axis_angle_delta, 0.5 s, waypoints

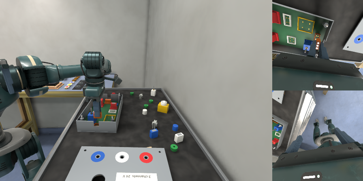R 283 52 1300, 0 0 -100, 0 -100 0, 110. L 354 343 1160, 1 0 -100, 69 -72 0, 12. Base. Camera 799 80 1457, -63 69 -37, 73 68 3

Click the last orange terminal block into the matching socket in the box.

right position: 0.0 0.0 0.0
left position: 0.0 0.0 -1.2; rotation: 0.77 -0.63 -0.01 0.1; gripper: 0.0
base: 0.0 0.0 0.0
